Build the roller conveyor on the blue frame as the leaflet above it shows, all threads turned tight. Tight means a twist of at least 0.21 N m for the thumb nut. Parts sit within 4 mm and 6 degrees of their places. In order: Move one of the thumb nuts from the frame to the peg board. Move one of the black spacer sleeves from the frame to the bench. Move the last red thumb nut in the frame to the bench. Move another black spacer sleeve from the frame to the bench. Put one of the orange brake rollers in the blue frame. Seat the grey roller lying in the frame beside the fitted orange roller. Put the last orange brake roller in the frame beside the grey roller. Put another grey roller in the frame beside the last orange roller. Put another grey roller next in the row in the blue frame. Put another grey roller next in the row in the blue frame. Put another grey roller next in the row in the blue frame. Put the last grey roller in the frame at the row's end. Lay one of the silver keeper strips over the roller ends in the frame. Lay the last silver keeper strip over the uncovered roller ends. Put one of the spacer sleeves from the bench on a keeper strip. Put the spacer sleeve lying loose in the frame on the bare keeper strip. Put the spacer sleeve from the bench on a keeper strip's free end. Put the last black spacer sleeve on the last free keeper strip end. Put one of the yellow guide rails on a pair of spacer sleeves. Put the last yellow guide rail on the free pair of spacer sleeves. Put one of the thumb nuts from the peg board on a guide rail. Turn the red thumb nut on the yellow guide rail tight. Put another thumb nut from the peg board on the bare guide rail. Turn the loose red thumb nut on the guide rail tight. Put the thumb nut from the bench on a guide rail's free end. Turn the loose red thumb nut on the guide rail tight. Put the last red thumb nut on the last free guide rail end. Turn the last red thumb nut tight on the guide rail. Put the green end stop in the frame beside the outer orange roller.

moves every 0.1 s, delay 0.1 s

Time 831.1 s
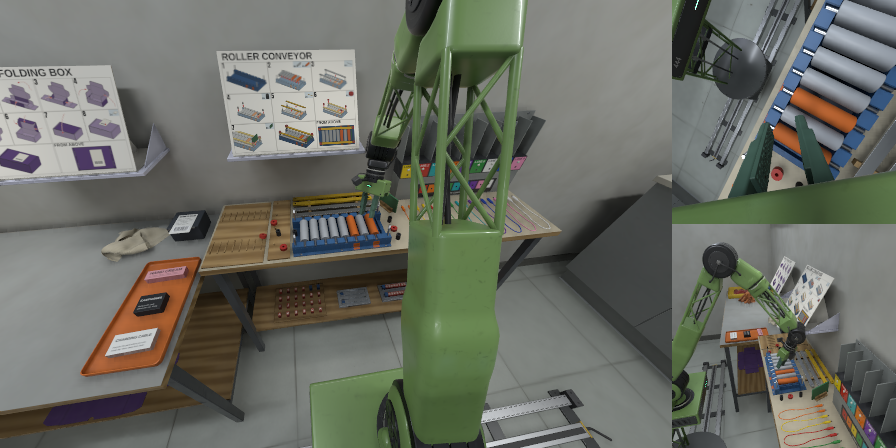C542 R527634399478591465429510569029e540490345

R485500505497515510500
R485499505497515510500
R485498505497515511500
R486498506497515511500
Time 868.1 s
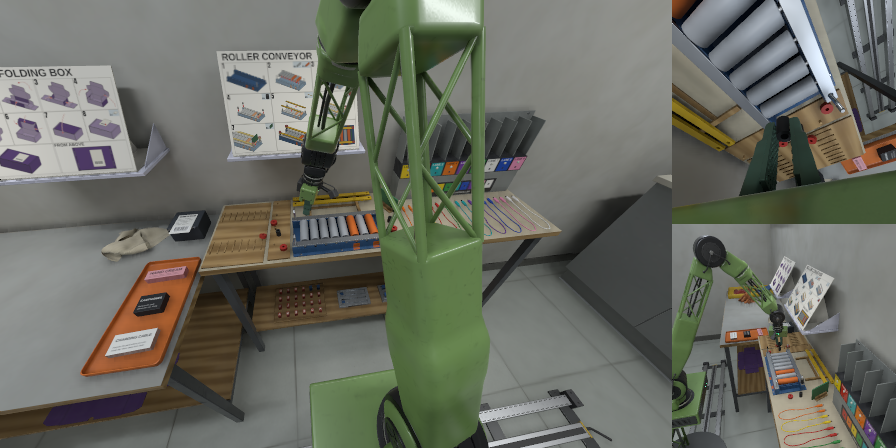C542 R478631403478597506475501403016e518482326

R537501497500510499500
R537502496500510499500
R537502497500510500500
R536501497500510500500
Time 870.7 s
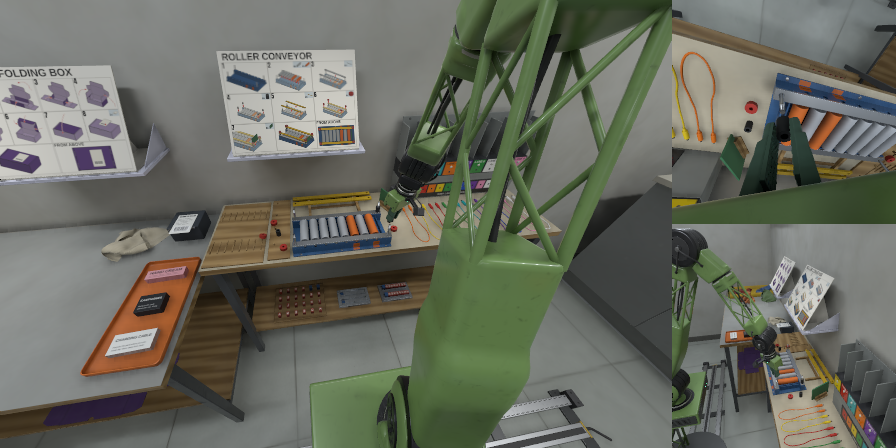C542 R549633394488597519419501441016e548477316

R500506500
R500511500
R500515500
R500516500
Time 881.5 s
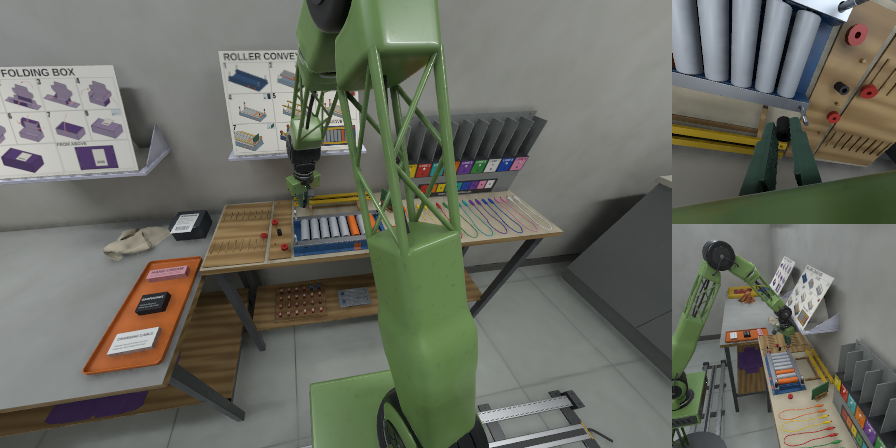C542 R467634419490599514419500441016e505489336

R484498501
R491499501
hold
hold
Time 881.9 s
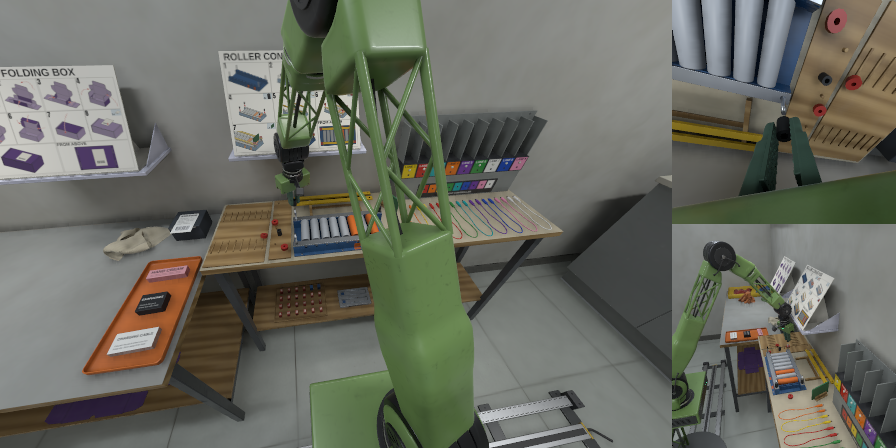C542 R461633420490598514419500441016e503490336

hold
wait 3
R499503500
R499506500
R500511500
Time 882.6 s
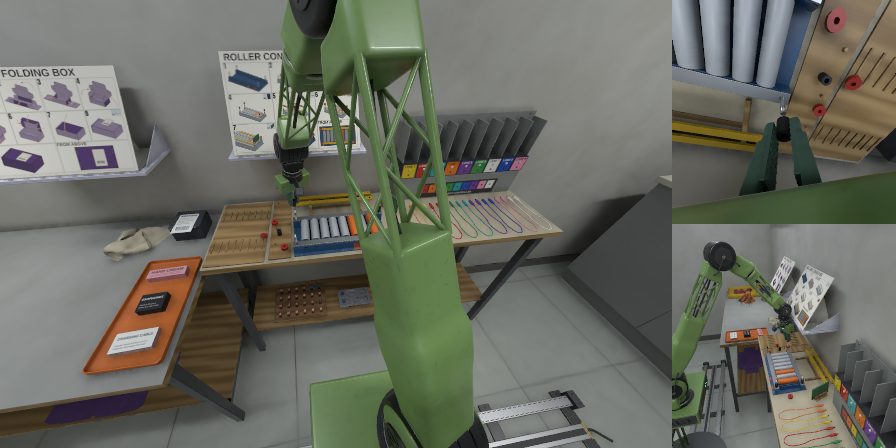C542 R461634420490598514419500441016e503490337

R500515500501500500500
R500516500
R500514500
R500512500
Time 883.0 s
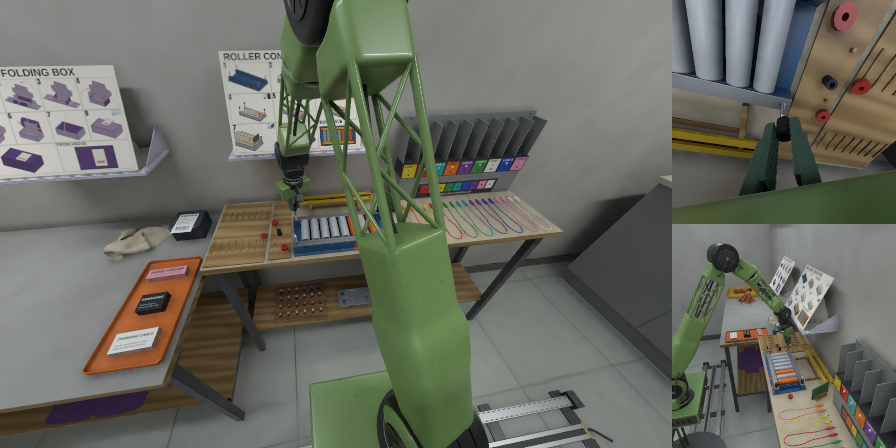C542 R461640420490598515419501441016e501492340

R500510500
hold
hold
hold
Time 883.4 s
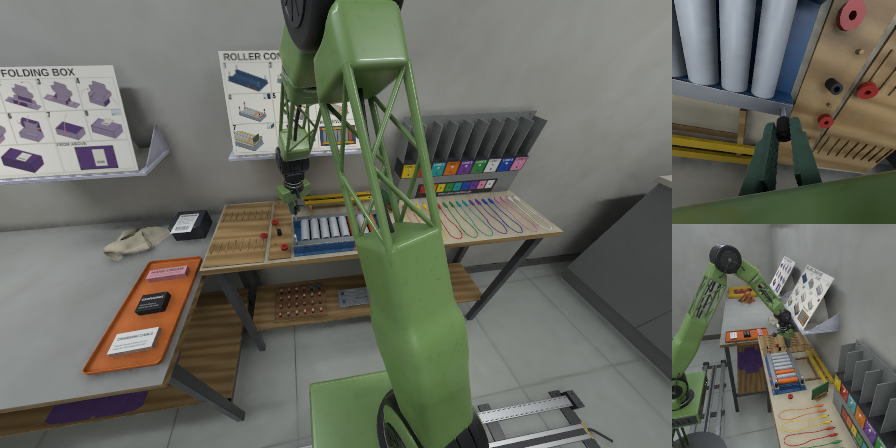C542 R461643420490598515419501441016e500493342

hold
R500510500
R500518500
R500518501
R500511500
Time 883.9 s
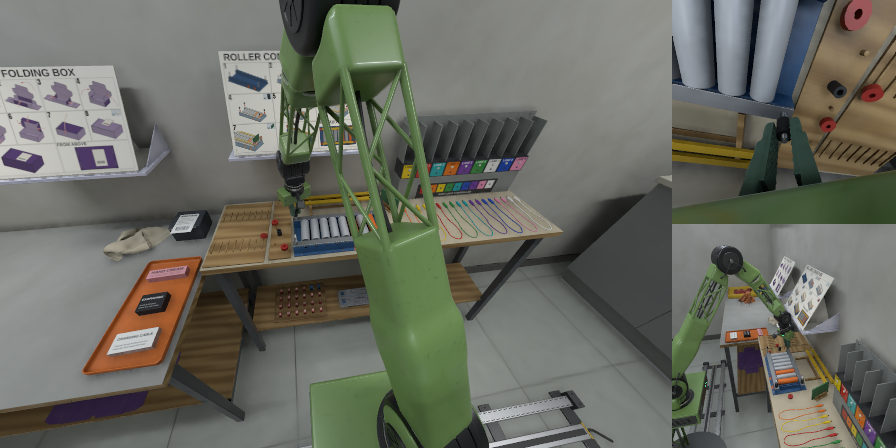C542 R461648420490598515419501441016e499496345

R500507500
hold
hold
R500500500
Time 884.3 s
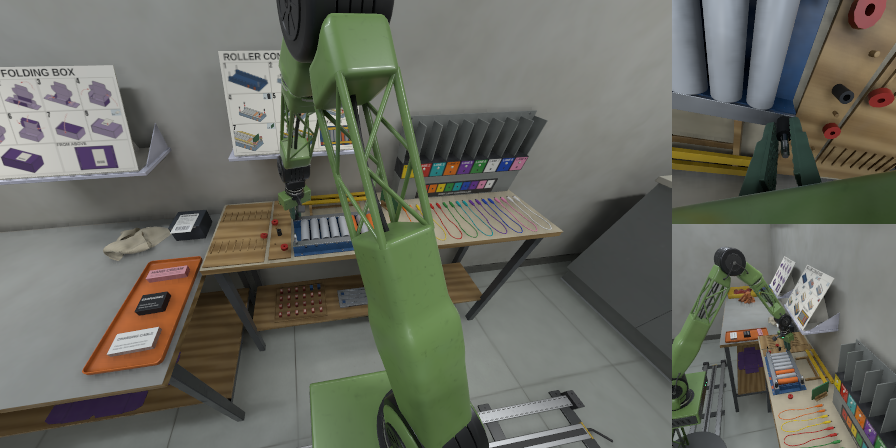C542 R461650420490598515419501441016e498497346

R500500500500500500516
hold
hold
hold
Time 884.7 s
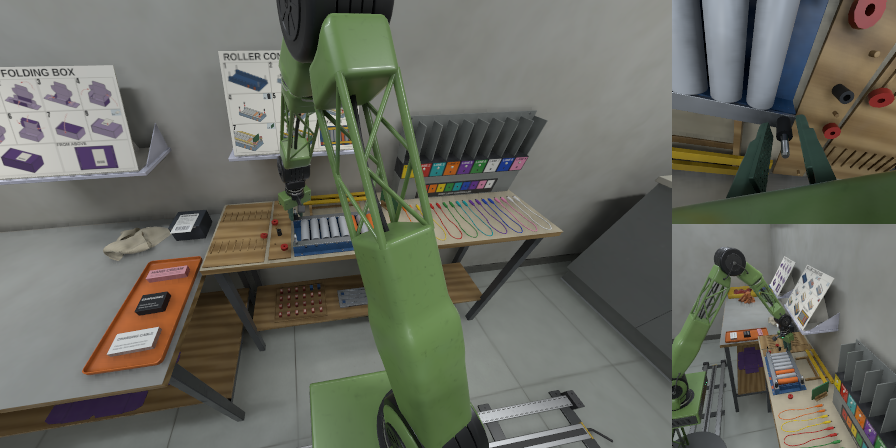C542 R461650420490598515419501441032e498497346

R500498500
R500489500
R500480499
R503477495499502499500
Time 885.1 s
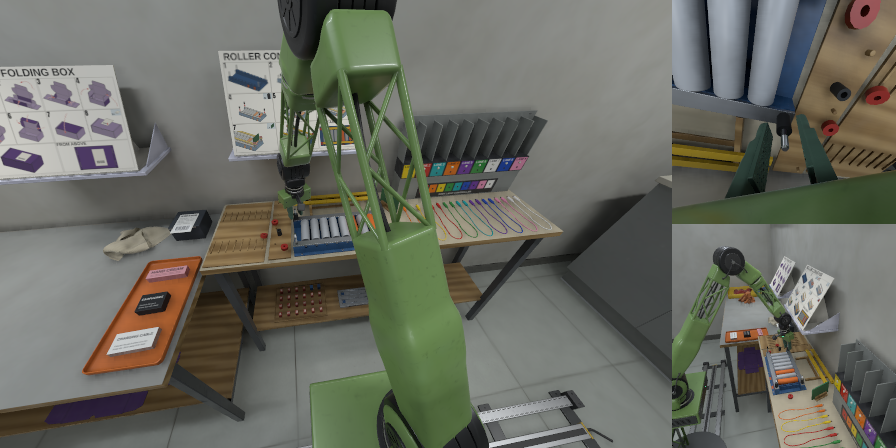C542 R461646420490598515419501441032e499495343

R507480490498505499500
R513490481497510499500
R518502474496514498500
R517508475495513498500
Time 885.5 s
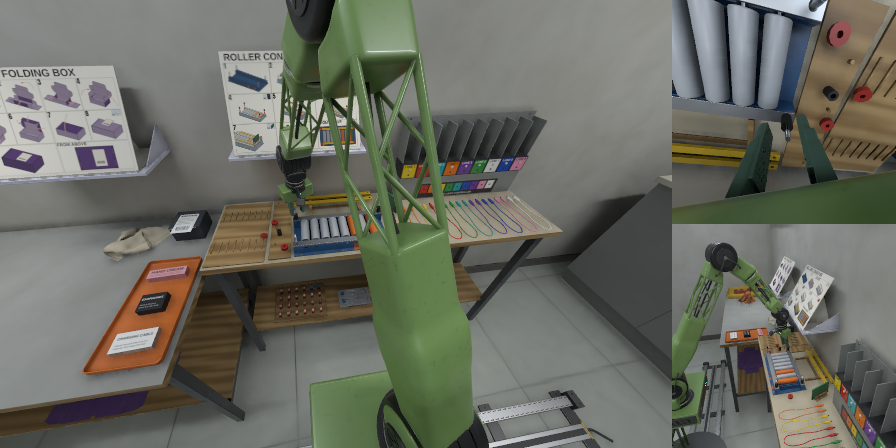C542 R466641412494599512412500453032e502490337

R514506479496510499500
R510504485497507499500
R506503490498505499500
hold
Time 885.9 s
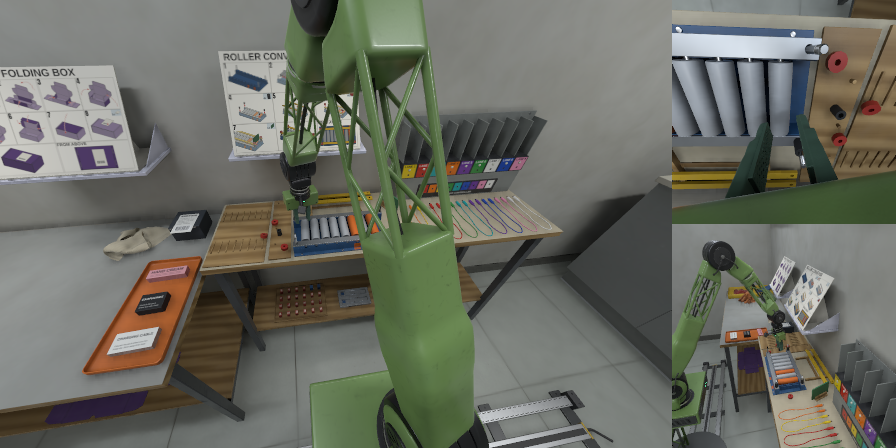C542 R470643405496600508407499464032e504489335

hold
R500500500
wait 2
B500508500
B500522500
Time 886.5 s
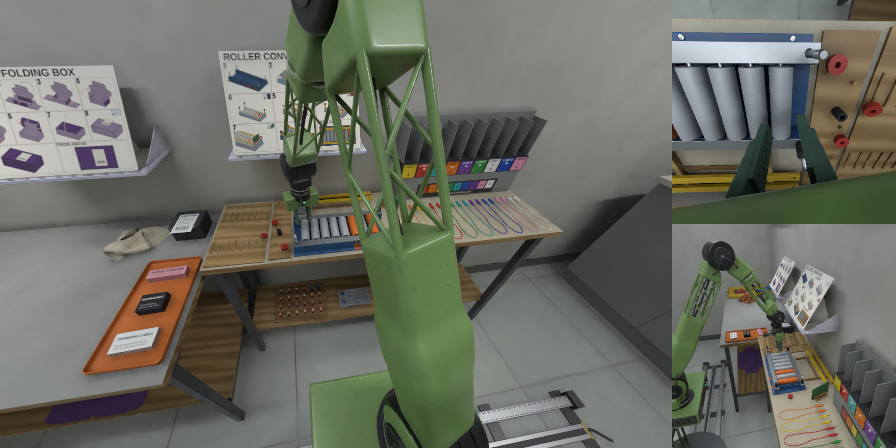C542 R470643404496600508407499464032e503489335

B500537500
B500547500
B501551499
B501549499
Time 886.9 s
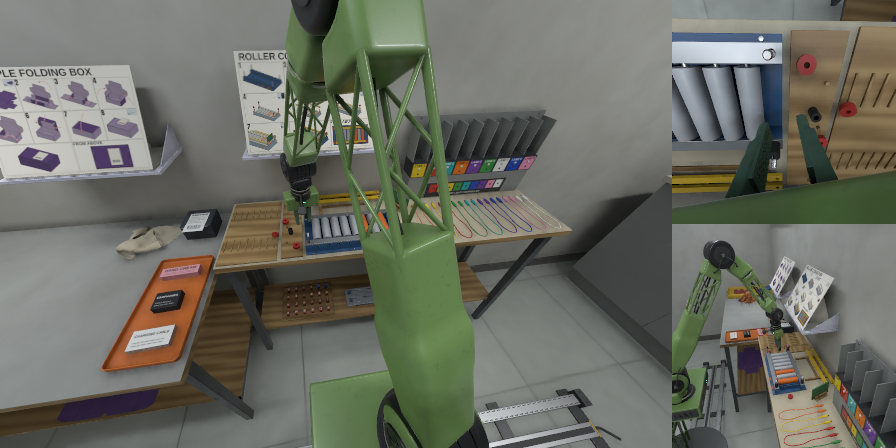C542 R470643405496600508407499464032e501489335

B500542500
B500529500
B500513500
hold
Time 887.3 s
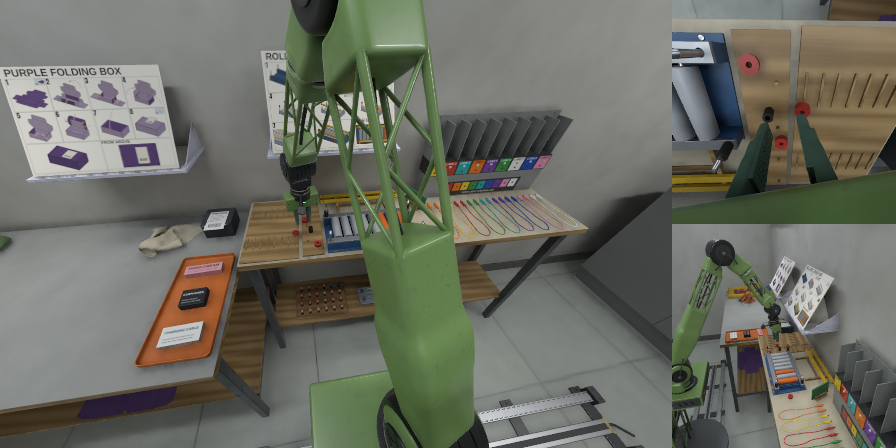C542 R471643404496600508407500464032e504489335

hold
hold
hold
hold
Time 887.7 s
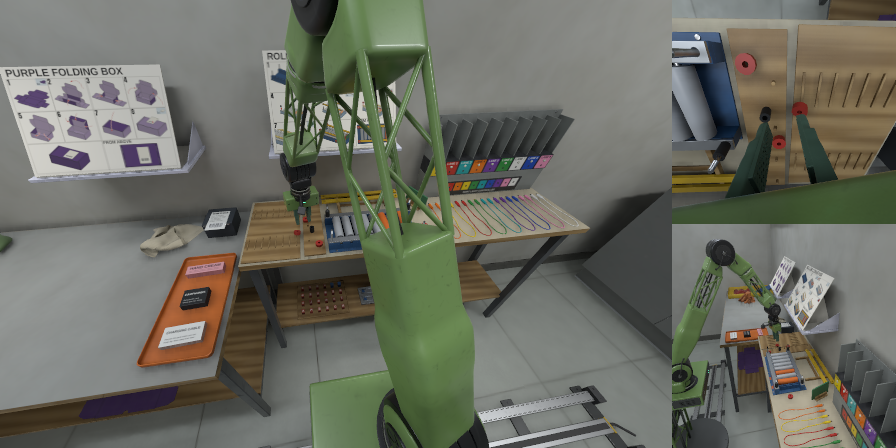C542 R470643405496600508407499464032e503489335

R504502503499504500500
R508505505497508499500
R510507508496511498500
R510507508496512498500
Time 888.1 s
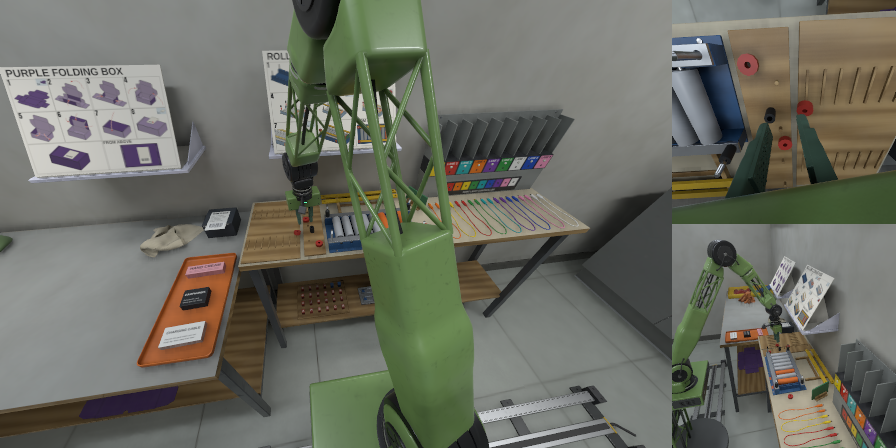C542 R473645406498600505403499474032e504491339

R510506507497511499500
R508504505497509499500
R506503504498506499500
R504503503499504500500
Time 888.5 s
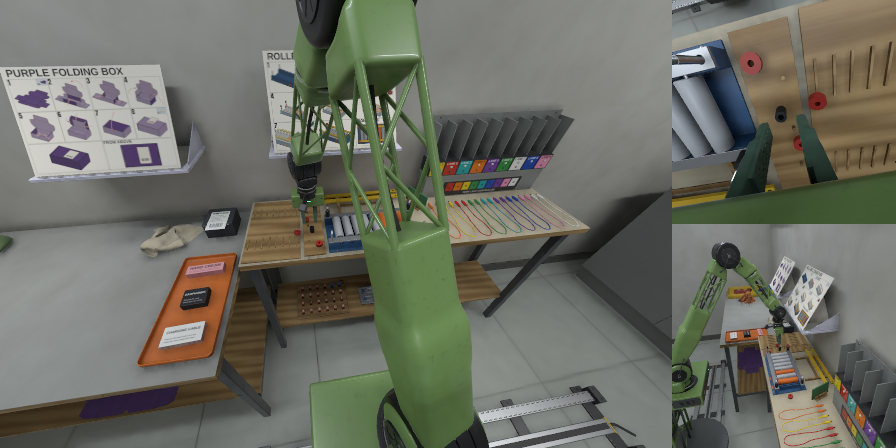C542 R477647409500600501401500487032e505493343

R502501501
hold
R500500500500500499500
R500500500
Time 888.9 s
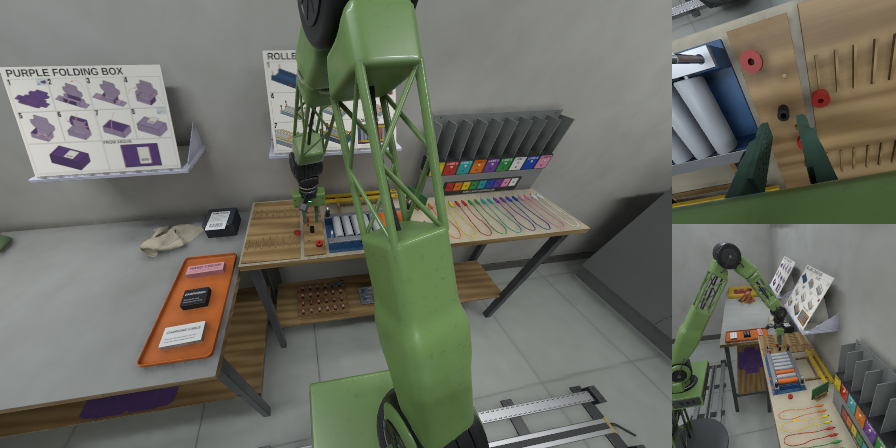C542 R478647409500600500401500489032e505493343

hold
hold
hold
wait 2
R500510500
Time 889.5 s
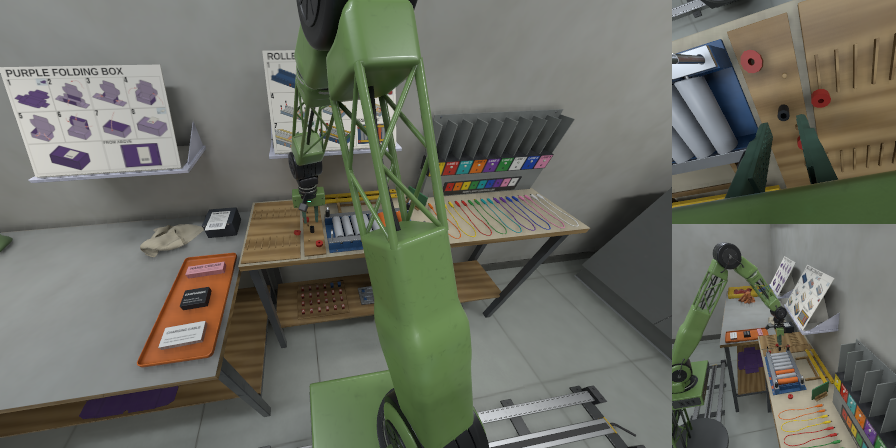C542 R477647409500600500401500489032e505493343

R500521500
R500525500
R501521500500500501500
R500516500
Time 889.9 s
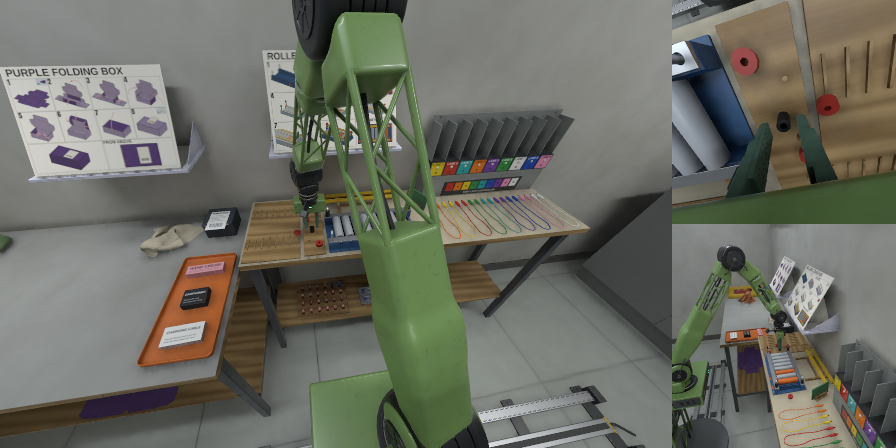C542 R478657409500600500401500489032e503497349

R500511500
hold
hold
hold
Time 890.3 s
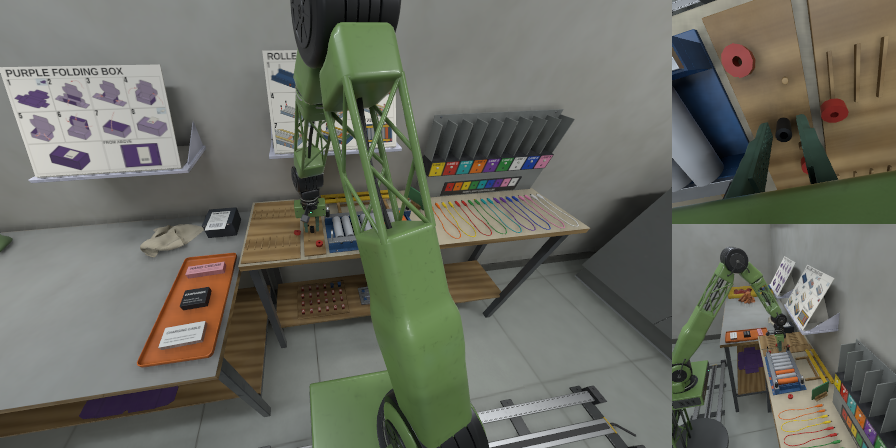C542 R478659409499600500401499489032e502499351

R500500500
R500500500500500500477
hold
hold
hold
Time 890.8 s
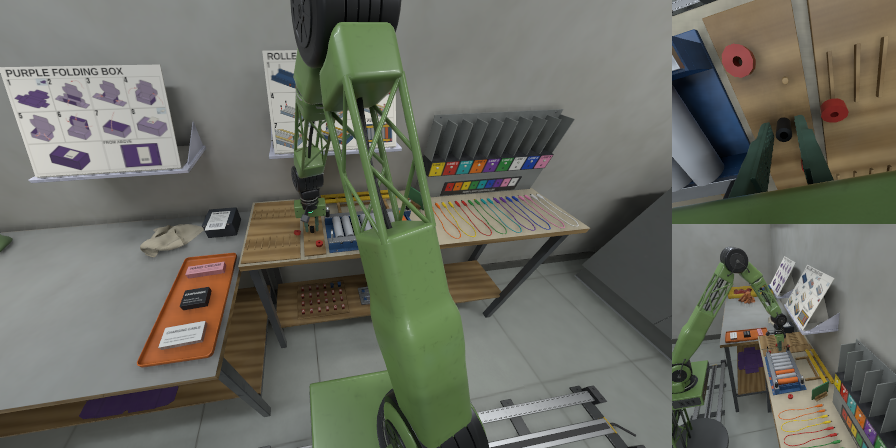C542 R478659409499600500401499489018e502499351

hold
hold
R500499500
R502490498
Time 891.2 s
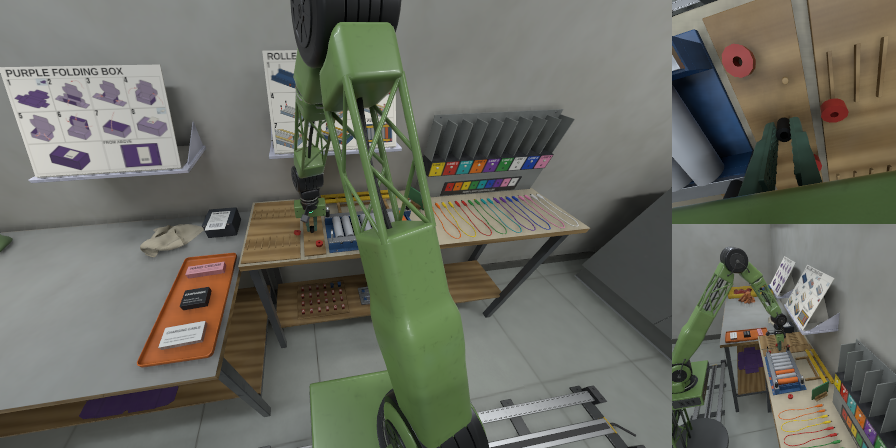C542 R478659409499600500401499489017e502499351

R505480495
R514473486
R522471478
R526469474
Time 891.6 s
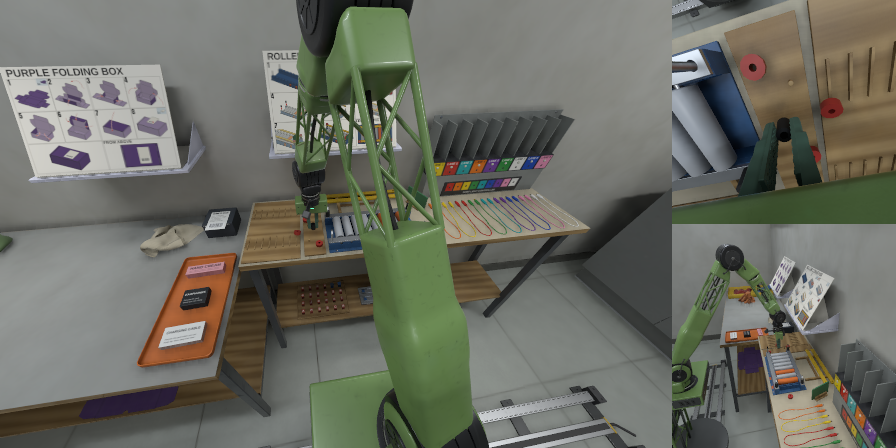C542 R482651405499600500401499489017e508491341

R525469474
R523472476
R521475478
R518480483
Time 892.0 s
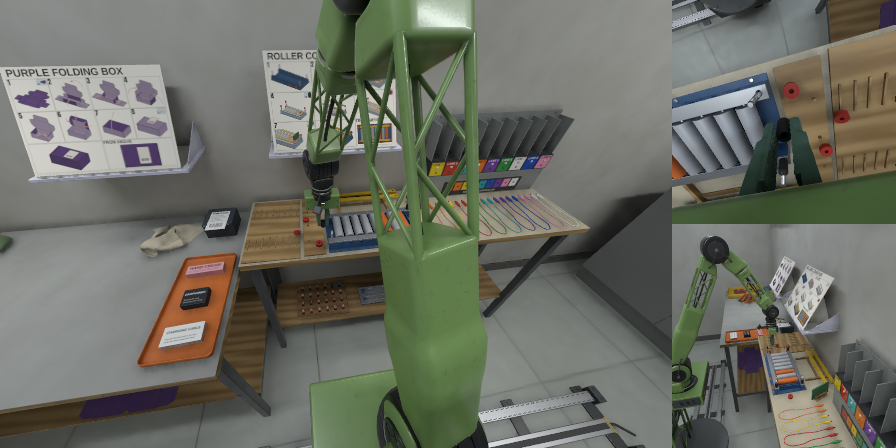C542 R492638394499600500401499489017e517482325

R514484486
R509489490
R505493494
R503496498
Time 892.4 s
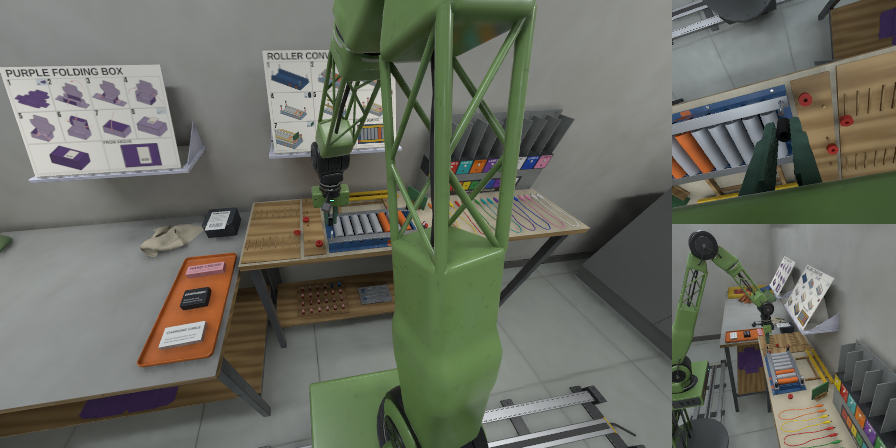C542 R497631388499600500401499489017e520478318

hold
hold
hold
hold
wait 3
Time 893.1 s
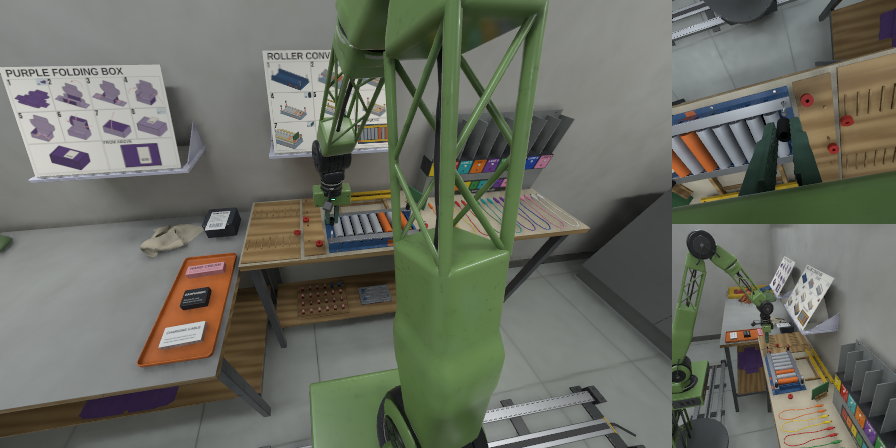C542 R497631388499600500401499489017e521478318

R500504500
R500508500
R499515500
R499519500
R500519500
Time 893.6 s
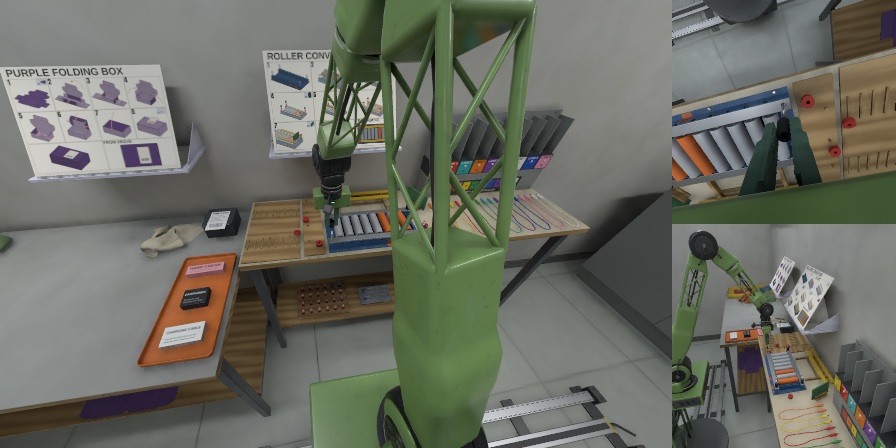C542 R497635388499600500401499489017e519480322

R501516500
R500513500
R500511500
R500506500
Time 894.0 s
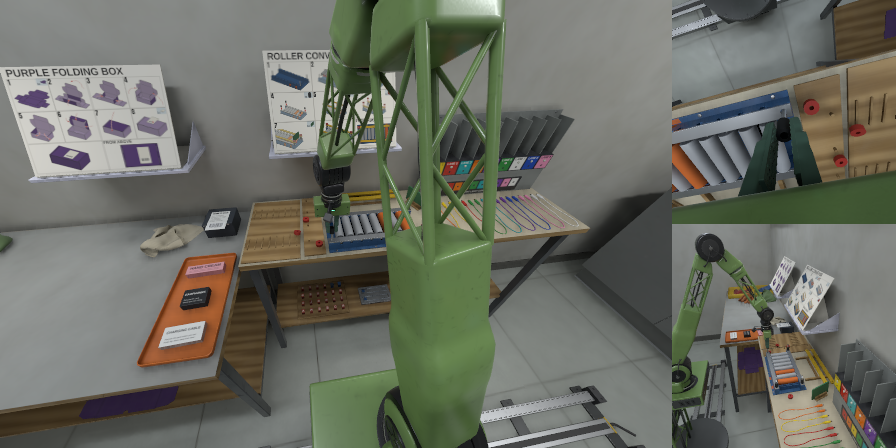C542 R497642388499600500401499489017e517483327

hold
hold
R500509500
R500518500
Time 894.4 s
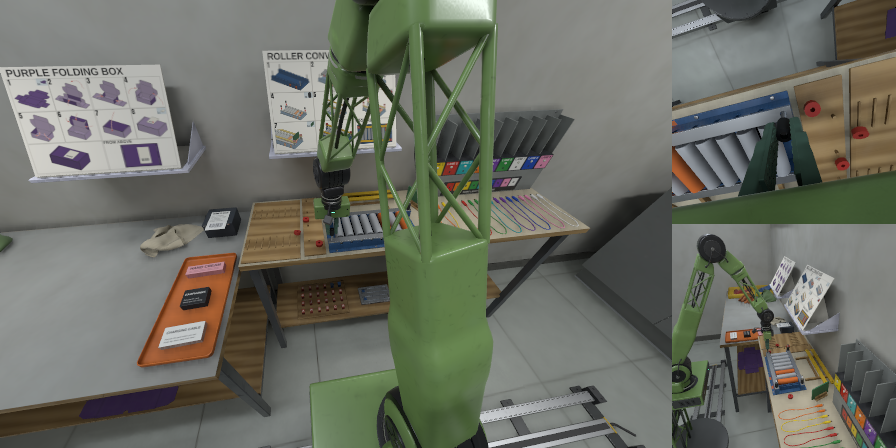C542 R497643388499600500401499489017e517483329

R500518500
R500512500
R500506500
hold
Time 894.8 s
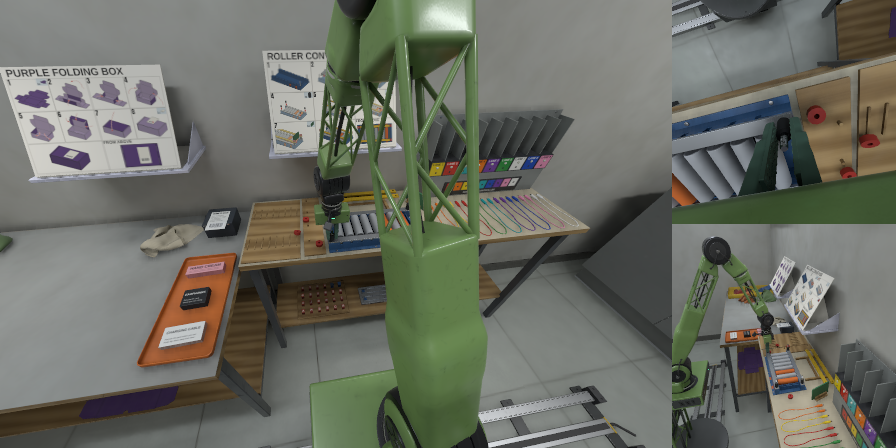C542 R497650388499600500401499489017e515486334

hold
hold
R500500500500500501512
hold
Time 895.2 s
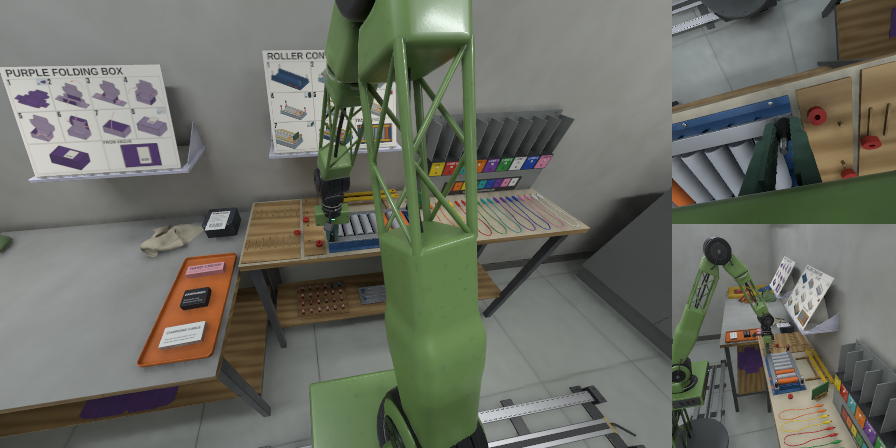C542 R497650388499600500401499489017e515486334

hold
hold
hold
hold
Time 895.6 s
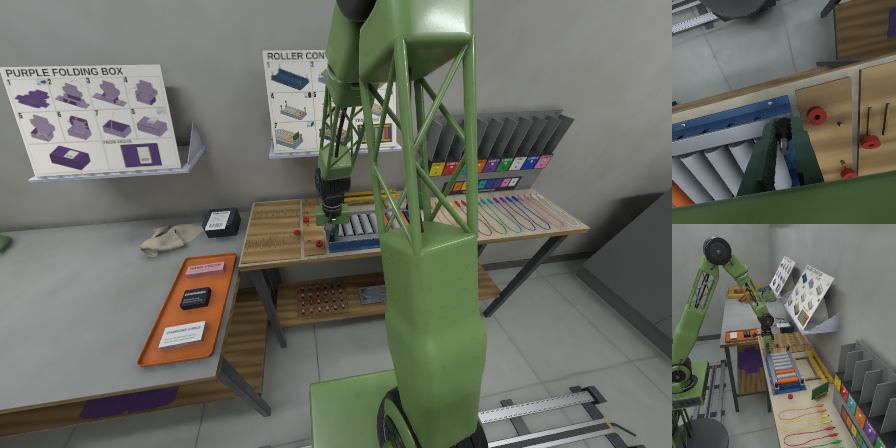C542 R497650388499600500401499489029e516486334

R500495500
R500486500
R500479500500501500500
R499476500
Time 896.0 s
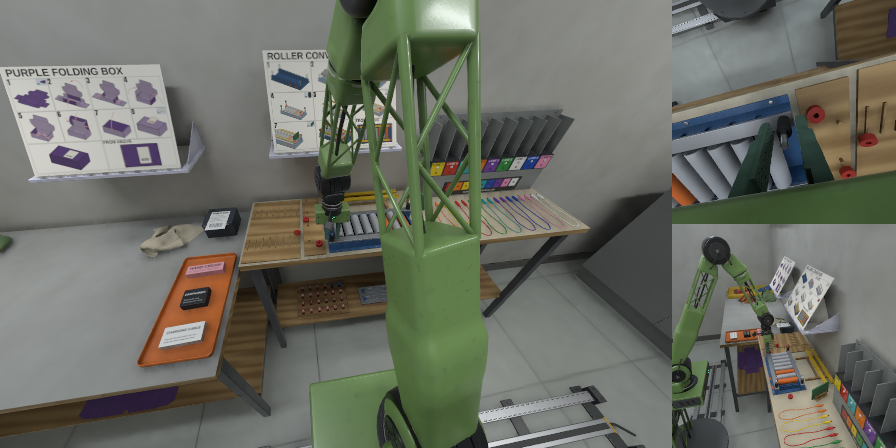C542 R497646388499600500401499489029e517484329

R497476503498504501500
R493476507495508503500
R488483514494512504500
R484492518493513505500
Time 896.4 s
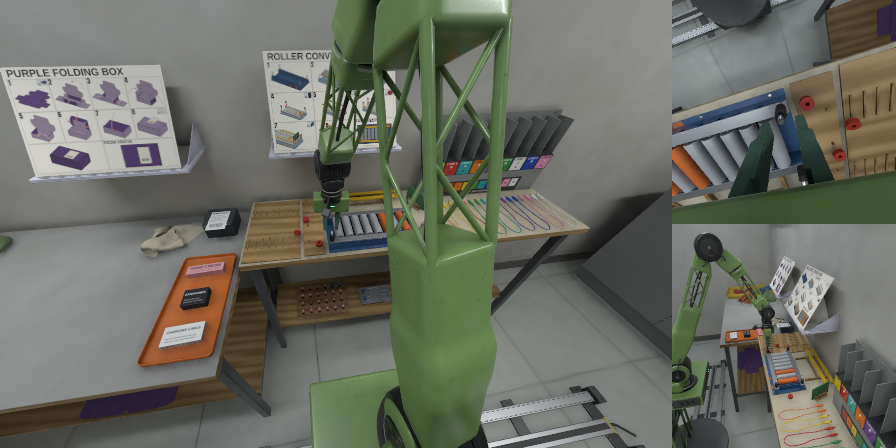C542 R495636390495600496400495498029e519482325

R483500519493513505500
R483503520494512505500
R485502517495511504500
R488502514496509503500
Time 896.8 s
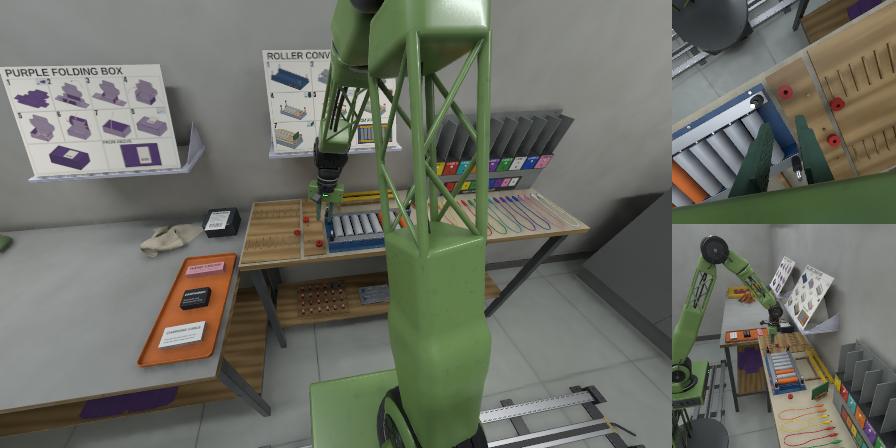C542 R488635398487598488402489518029e518486334

R491502511497506503500
R494501506498504502500
R497501504499502501500
hold
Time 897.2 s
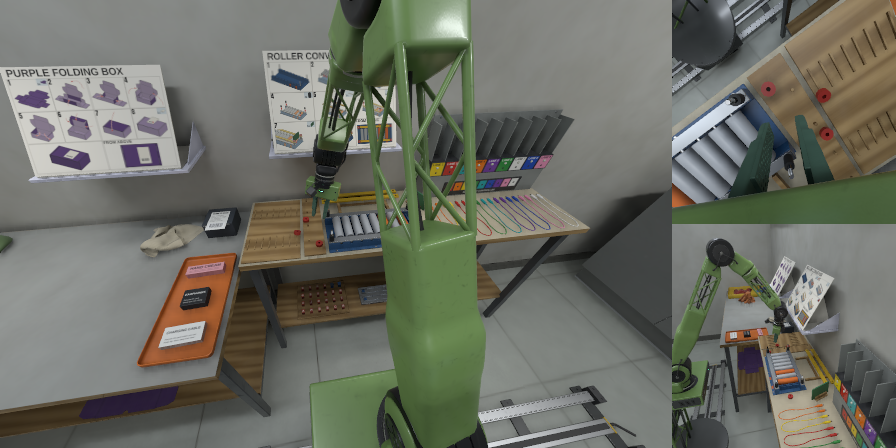C542 R485636402483597486405487527029e517488338

hold
hold
B500499500
B500494500
B500486500
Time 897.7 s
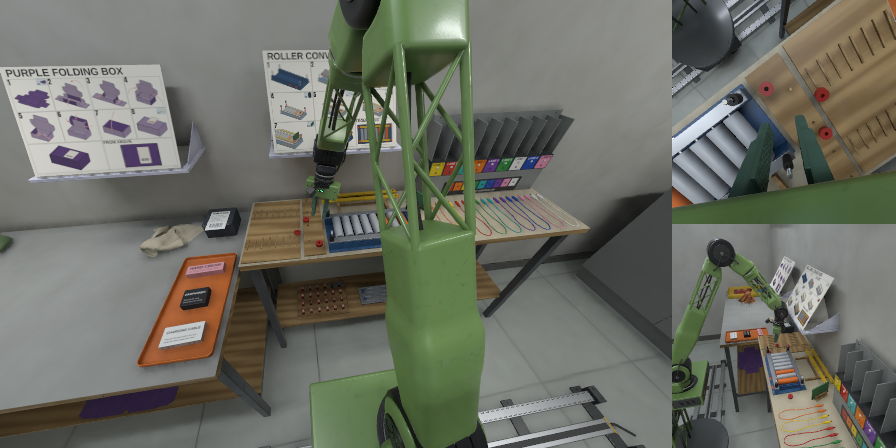C542 R485636402482597486405487527029e518488338

B500476500
B500467500
B500458500
B499451500
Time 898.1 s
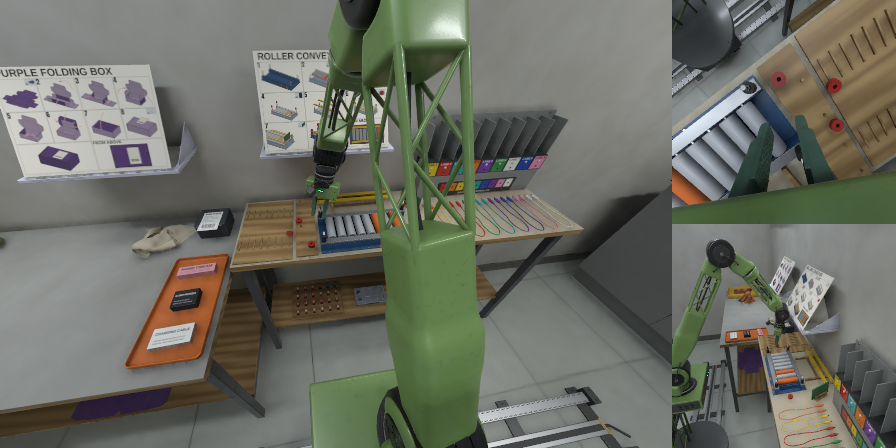C542 R485636402482597486405487527029e520488338

B499445499
B500440499
B500437500
B500436500
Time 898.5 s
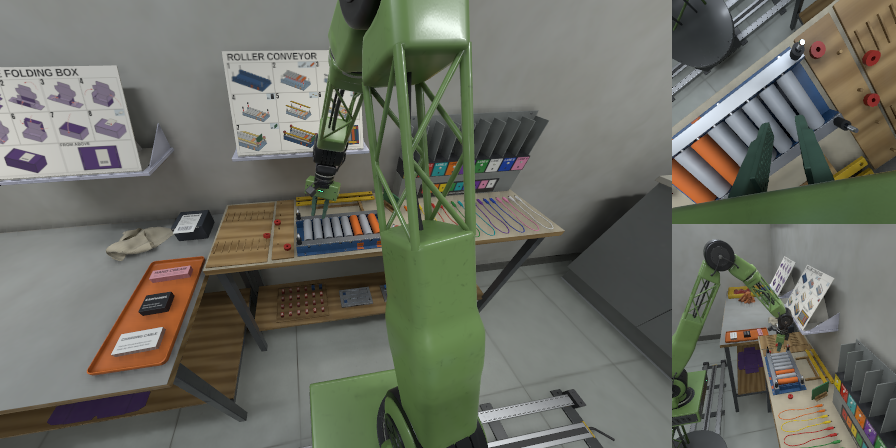C542 R485636402482597485405487527029e517488338

B500436500
R500500501 B499438500
B499441500
B500446499
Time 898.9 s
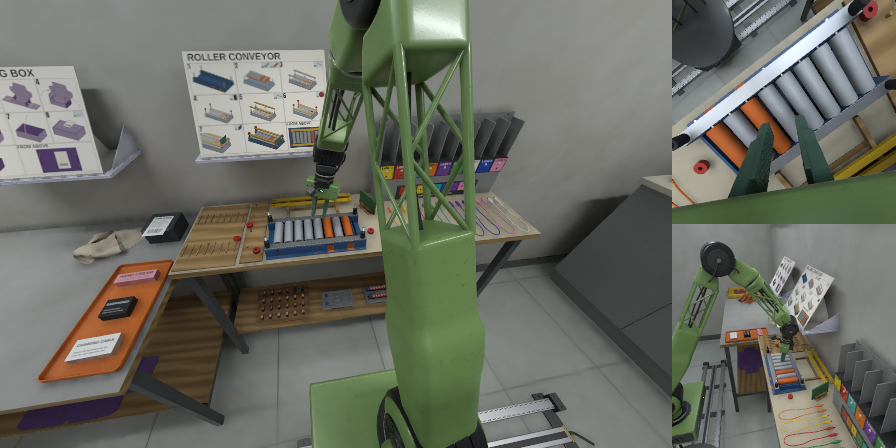C542 R485636403482597486405486527029e520488339

B500452499
B500460500
B500468500
B500477500
